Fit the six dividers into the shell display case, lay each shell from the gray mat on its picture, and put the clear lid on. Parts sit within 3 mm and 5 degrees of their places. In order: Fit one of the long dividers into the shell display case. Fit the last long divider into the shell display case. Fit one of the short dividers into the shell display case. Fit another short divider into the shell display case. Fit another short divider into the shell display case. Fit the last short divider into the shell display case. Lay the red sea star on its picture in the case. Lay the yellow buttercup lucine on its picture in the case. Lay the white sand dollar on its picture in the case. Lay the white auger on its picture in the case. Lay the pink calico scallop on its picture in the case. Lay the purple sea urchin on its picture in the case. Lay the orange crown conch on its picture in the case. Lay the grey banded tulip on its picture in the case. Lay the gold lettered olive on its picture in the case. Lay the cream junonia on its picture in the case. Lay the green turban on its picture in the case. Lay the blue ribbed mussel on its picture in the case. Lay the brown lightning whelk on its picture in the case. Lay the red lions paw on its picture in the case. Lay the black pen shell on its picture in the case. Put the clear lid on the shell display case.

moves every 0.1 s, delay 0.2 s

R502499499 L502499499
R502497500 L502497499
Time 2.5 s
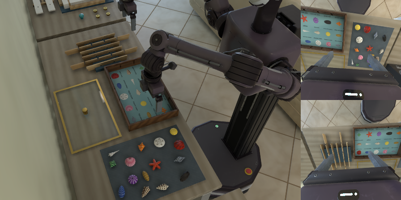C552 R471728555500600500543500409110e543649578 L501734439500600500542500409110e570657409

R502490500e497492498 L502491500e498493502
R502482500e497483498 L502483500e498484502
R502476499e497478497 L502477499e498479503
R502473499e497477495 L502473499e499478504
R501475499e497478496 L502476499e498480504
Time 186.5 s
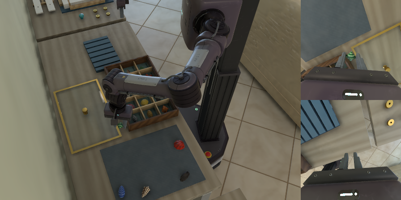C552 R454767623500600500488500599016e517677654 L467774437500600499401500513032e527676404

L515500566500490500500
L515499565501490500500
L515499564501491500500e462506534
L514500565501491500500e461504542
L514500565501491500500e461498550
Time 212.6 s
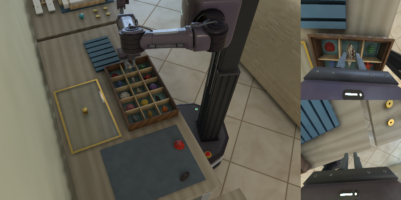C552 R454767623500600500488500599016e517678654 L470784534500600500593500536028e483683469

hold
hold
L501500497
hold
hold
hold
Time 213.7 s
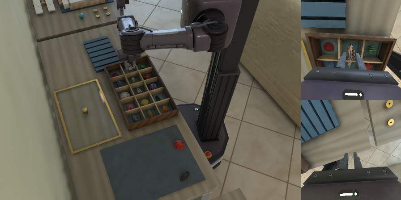C552 R454767623500600500488500599016e517678654 L470786534500600500593500536028e483684469

L501512499
L501509499
L502505500500500500510
L501501500500500500508
hold
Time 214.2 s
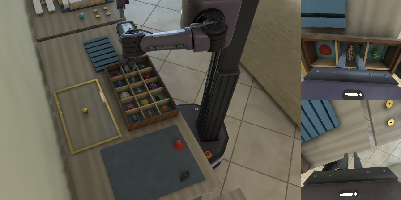C552 R454767623500600500488500599016e517678654 L470794534500600500593500536028e484688470

hold
hold
hold
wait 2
L501491499
L502482498
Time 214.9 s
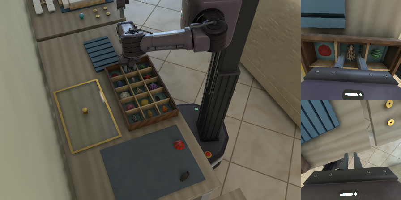C552 R454767623500600500488500599016e517678654 L470794534500600500593500536036e484689471

L502472497500499500500
L503466494500496500500e499478491
L506467481500487500500e501480477
L511472466500476500520
L513482453500467500500
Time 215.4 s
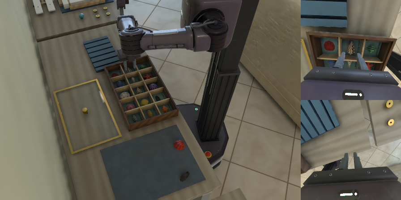C552 R454767623500600500488500599016e517677654 L470783533500600500592500538036e483681467

Re498500499 L515491446500462500500e513495449
Re498500500 L517497444500459500500e518491450
L517499444500458500500e523495450
L517500444500459499500
L516500443500459500500
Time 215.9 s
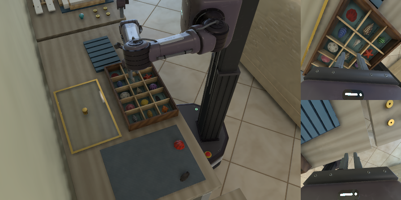C552 R454767622500600500488500599016e517677654 L478775507499600500552500586036e490676441

L517500443500459500500
L517500443500458499500
L516500443500458499500
Re497501499 L516500443499459500500e554499466
L517500443499459500500e557500472
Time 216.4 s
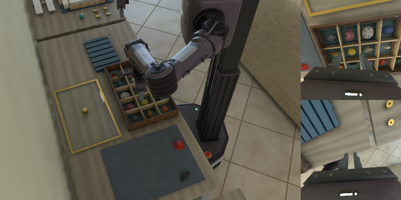C552 R454767623500600500488500599016e517677654 L487775476500600501474499597056e513678413

L517499444500459500500e560501477
L516499444500459500500
L516500444500459500500
L516500444499460500500
L516500446499462500500
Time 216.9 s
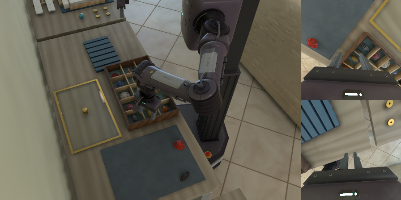C552 R454767623500600500488500599016e517678654 L497774445500600501412499548056e547679398

L514501453500466500500
L511503463500472500500
L507508476499482499500
L504512487499491500500
L502512495500496500500
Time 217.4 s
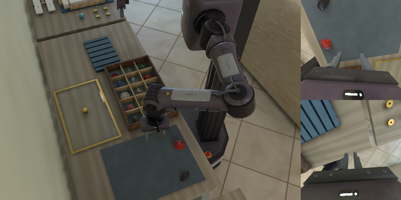C552 R454767623500600500488500599016e517678654 L505775418499600501402500482056e571680398

L502508499500499500500
hold
L501500500
hold
hold
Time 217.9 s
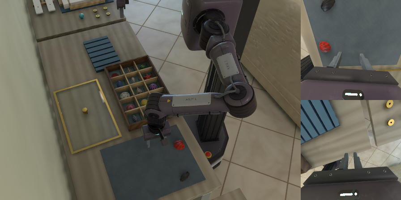C552 R454767623500600500488500599016e517678654 L506780415500600500404500473056e571680398

hold
hold
L500500501
L500500502
hold
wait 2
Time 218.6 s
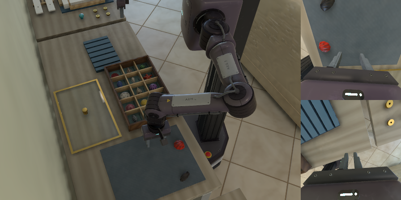C552 R454767623500600500488500599016e517678654 L505781415500600500404500473056e570680398

B498497505
B494488520
B489477537
B486469549
B485468550
B487473542
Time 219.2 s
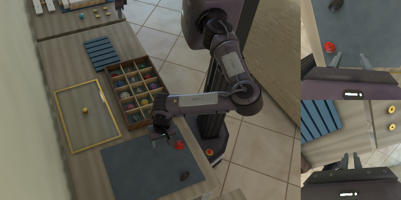C552 R450767620500600500482500598016e512678656 L514781416500600500405500467056e580680404

B492484525
hold
hold
hold
hold
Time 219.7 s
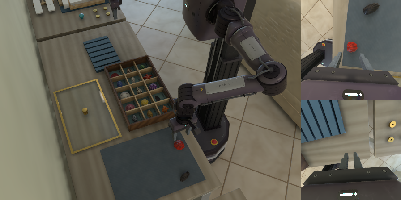C552 R444768619500600499470501595016e499677660 L533780425500600499410499456056e599680419

hold
hold
hold
hold
hold
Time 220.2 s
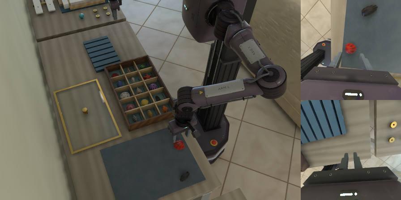C552 R444767618500600500470500595016e500678660 L533780423500600500410500456056e599680418

hold
L501504500500502500500
L501509501500505500500
L501515501500506500500
L500520500500506500500
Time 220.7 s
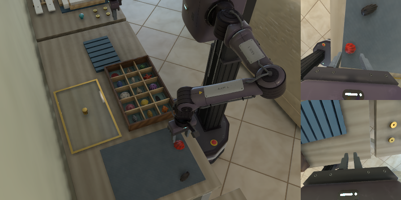C552 R444767617500600500470500595016e500678660 L532781423500600500410500457056e599680418

L500522500
L501521500
L502517500
L501513501500501501497
L501508500500501501496
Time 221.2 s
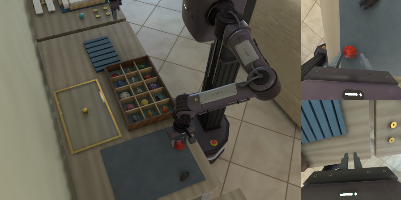C552 R444767618500600500470500595016e500678660 L532792423500600500407500464056e593681416

L501504500
hold
hold
L500501500500500500497
hold
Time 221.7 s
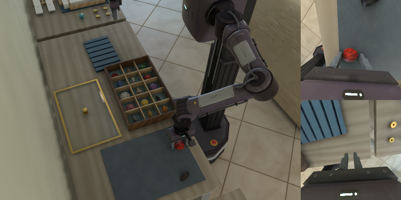C552 R444767618500600500470500595016e500678660 L532796423500600500406500465053e591681416

L500501501500500500497
hold
hold
hold
hold
hold
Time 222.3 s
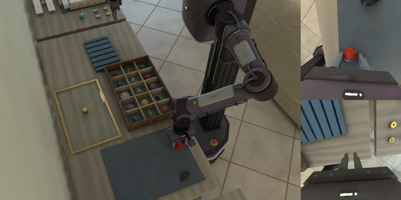C552 R444767618500600500470500595016e500678660 L532796423500600500406500465047e591681416

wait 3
L500503501
L500505501
L500506501
hold
L500504501
L501503501
L501502501
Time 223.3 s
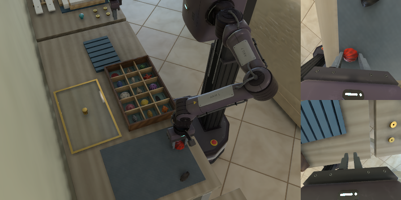C552 R444767618500600500470500595016e500677660 L532796423500600500406500465047e590681416

L500500501
hold
L500498501
L500497501
L501495501
L501489501
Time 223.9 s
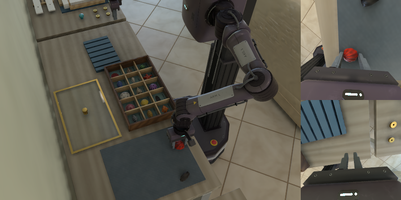C552 R444767618500600500470500595016e500678660 L532796423500600500406500465047e591681416

L501481500
L500471502
L496463508500503500500
L486464521500509500500
L475471534500514500500
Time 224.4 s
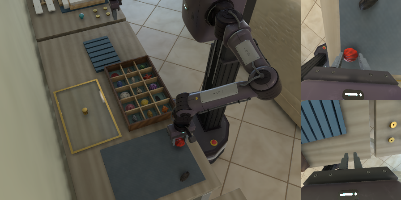C552 R444767618500600500470500595016e500678660 L532788424500600500406500465047e595680417

L467482545500518500500
L463491551500521500500e439497492
L462497554500522499500e429495497
L461498554500522500500e427497505
L463500554500522500500e429499512
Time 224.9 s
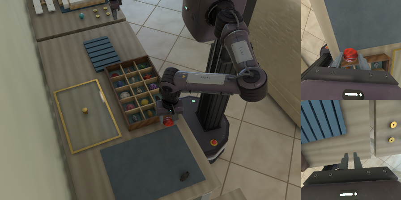C552 R444767618500600500470500595016e500677660 L517774443500600500400500493047e579679414

L463499553501522500500e432500520
L462499554501522500500e433499527
L461499554500522501500
L461499554500523501500
L462500553500523500500
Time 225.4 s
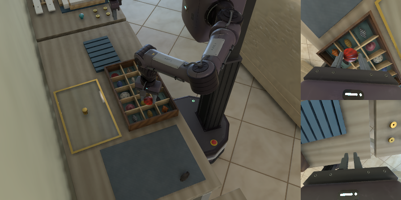C552 R444767618500600500470500595016e500678660 L494774472501600500406501535047e540678422

L462499553501522500500
L463499553501522501500e459497551
L463499553501522501500e463487558
Re497500498 L463500552500522501500e469490563
L465504548500520501500e476500560
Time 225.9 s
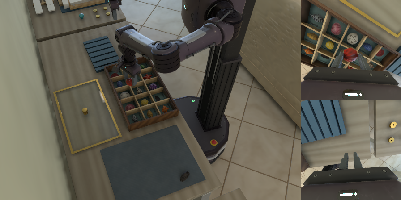C552 R444767618500600500470500595016e500678660 L471774502501600500430500571047e512678447

L470510542500517501500
L477516531500513501500
L487522519501509501500
L494519508501504501500
L500512501
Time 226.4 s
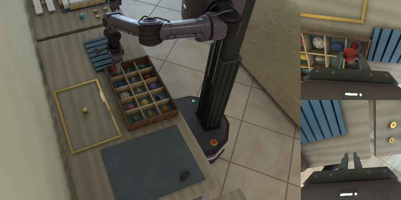C552 R444767618500600500470500595016e500677660 L453779527501600499459501591047e500679478

L502505499
hold
hold
hold
hold
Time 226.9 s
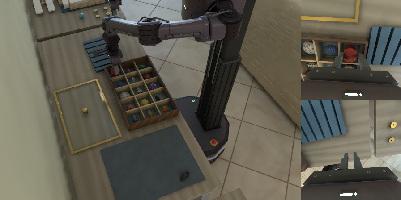C552 R444767618500600500470500595016e500677660 L451785529500600500462500593047e499683482

L502499498
hold
hold
hold
hold
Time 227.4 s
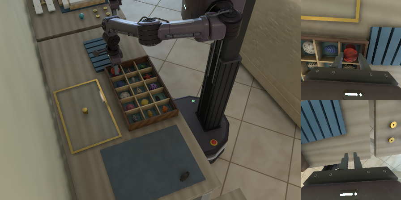C552 R444767618500600500470500595016e500677660 L451785529500600500462500593047e499683482

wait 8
L502500499
L502502499
L502503499
L501504499
L501504499
L502504500
L502504500
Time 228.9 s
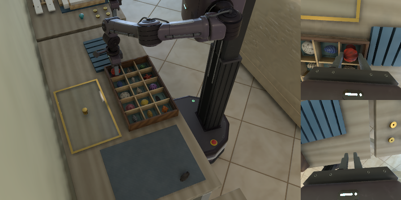C552 R444767618500600500470500595016e500677660 L451787529500600500462500593047e499684482

L502504499
L502504499
L501503499
L501503499
L502504499
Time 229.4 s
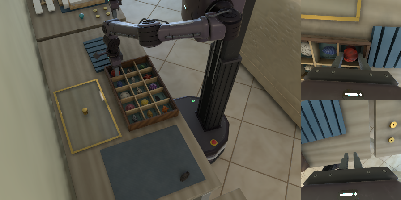C552 R444767618500600500470500595016e500677660 L451789529500600500462500593047e499685483

L502504499
L502504499
L502504499
L501504500
L501503500
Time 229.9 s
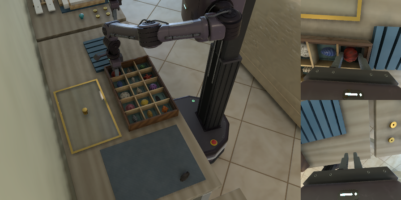C552 R444767618500600500470500595016e500677660 L451792529500600500462500593047e500687483

L501502499500500500503
hold
hold
hold
hold
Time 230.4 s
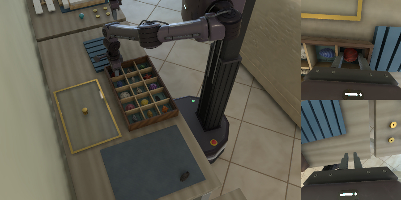C552 R444767618500600500470500595016e500677660 L451794529500600500462500593047e500688484

hold
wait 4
L502491499
L502482499
L503472497
L505466494
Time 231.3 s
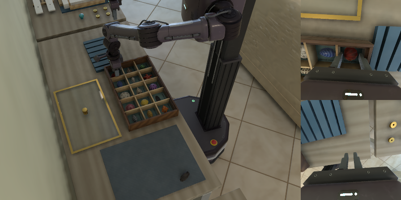C552 R444767618500600500470500595016e500677660 L451792529500600500462500593050e500687484

L512467481500498500500
L520474467500497500486
L526483454500496500500
L531492447500495499500
L533497445500494499500
